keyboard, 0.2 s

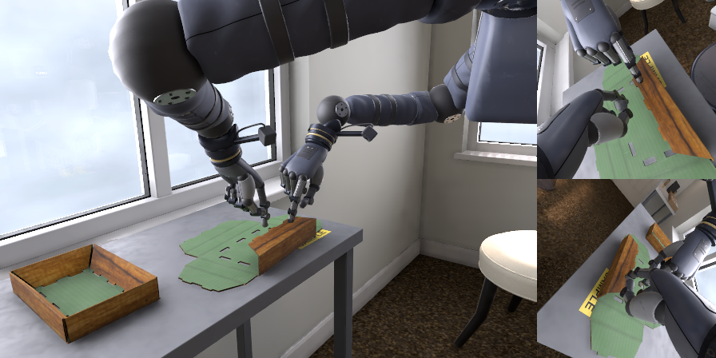R 63 285 834, -11 99 7, -64 -2 -77, 0, tips 33 78 95, 30 111 121, 5 40 64, -10 37 59, -22 38 55. L -56 283 746, -11 98 -19, -49 -22 -84, 0, tips 33 -78 95, 27 -104 123, 5 -40 64, -10 -37 59, -22 -38 54. Camera 1115, -1 25 97, 100 4 0

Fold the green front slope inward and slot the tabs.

R> d1 index -1 -1 0 L> d11 r12 s17 i2 q1 index 0 -3 -1
